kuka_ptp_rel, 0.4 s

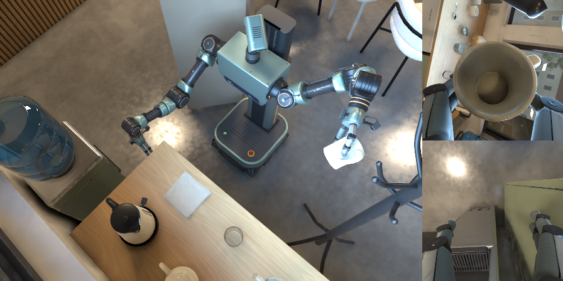R joints 57 1 58 0 -113 -90, 664 -250 761, 3 -1 -100, 2 100 -1, 126, tips 0 -75 146, 12 74 147, -12 74 147. L joints 38 140 77 -54 67 9, 345 575 1416, 90 29 -33, 29 18 94, 69, tips 0 45 145, 12 -40 146, -12 -41 147. Torso joints 487. Camera 861 577 2425, -26 -31 -92, -67 74 -6

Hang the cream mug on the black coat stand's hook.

R: PTP_REL {A1 -0.03, A2 0.03, A3 0.07, A4 0.04, A5 -0.03, A6 -0.01}
L: PTP_REL {A1 -2.54, A2 2.08, A3 -7.70, A4 1.27, A5 1.75, A6 1.61}
L: GRIP(54.5)
